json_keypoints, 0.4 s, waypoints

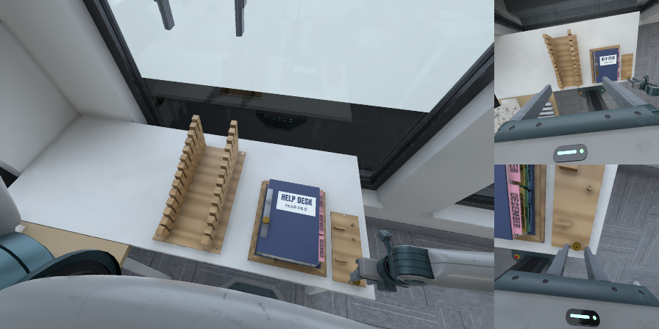R 287 -334 47, 1 0 -100, 0 -100 0, 40. L 538 181 657, 0 0 -100, 0 -100 0, 128. Base. Head 12 54. Camera 126 14 819, 57 12 -82, 20 -98 0
{"right": {"points": [286.3, -333.9, 167.5, 286.8, -304.5, 47.3, 287.0, -364.1, 47.6]}, "left": {"points": [538.4, 181.1, 776.7, 538.3, 107.2, 656.7, 538.1, 255.2, 656.8]}, "base": [0.0, 0.0, 0.000], "head": [0.202, 0.951]}

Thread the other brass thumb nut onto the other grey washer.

{"right": {"points": [286.5, -333.9, 134.3, 286.6, -304.4, 14.3, 286.9, -364.0, 14.4]}, "left": {"points": [538.3, 181.0, 776.7, 538.3, 107.1, 656.6, 538.2, 255.1, 656.7]}, "base": [0.2, -0.1, 0.000]}
